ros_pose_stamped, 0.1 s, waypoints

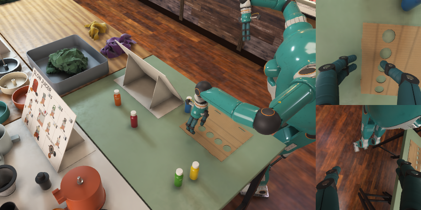R 255 -360 185, -23 49 -84, 25 86 44, 126, tips 0 -75 146, 12 74 147, -12 74 147. L 487 313 65, 1 2 -100, -61 -79 -2, 54, tips 0 36 145, 12 -35 146, -12 -35 146. Base. Camera 509 1200 1052, 13 -70 -70, -98 -19 1
right_pose: {position: {x: 0.2549, y: -0.3599, z: 0.1854}, orientation: {x: -0.093, y: -0.954, z: -0.244, w: 0.145}}
right_gripper: {position: 0.1261}
right_thumb: {thumb_x: 0.0000, thumb_y: -0.0749, thumb_z: 0.1456}
right_index: {index_x: 0.0115, index_y: 0.0736, index_z: 0.1467}
right_middle: {middle_x: -0.0115, middle_y: 0.0736, middle_z: 0.1467}
left_pose: {position: {x: 0.4871, y: 0.3128, z: 0.0651}, orientation: {x: -0.947, y: 0.322, z: -0.001, w: 0.011}}
left_gripper: {position: 0.0539}
left_thumb: {thumb_x: 0.0000, thumb_y: 0.0361, thumb_z: 0.1454}
left_index: {index_x: 0.0115, index_y: -0.0349, index_z: 0.1464}
left_middle: {middle_x: -0.0115, middle_y: -0.0349, middle_z: 0.1464}
base: {forward: 0.0000, left: 0.0000, turn_left: 0.000}

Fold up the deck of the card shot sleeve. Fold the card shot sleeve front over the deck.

right_pose: {position: {x: 0.2981, y: -0.3207, z: 0.1454}, orientation: {x: -0.005, y: -0.917, z: -0.380, w: 0.118}}
left_pose: {position: {x: 0.4871, y: 0.3134, z: 0.0669}, orientation: {x: -0.947, y: 0.322, z: -0.001, w: 0.011}}
left_gripper: {position: 0.0544}
left_thumb: {thumb_x: 0.0000, thumb_y: 0.0364, thumb_z: 0.1454}
left_index: {index_x: 0.0115, index_y: -0.0346, index_z: 0.1465}
left_middle: {middle_x: -0.0115, middle_y: -0.0346, middle_z: 0.1465}
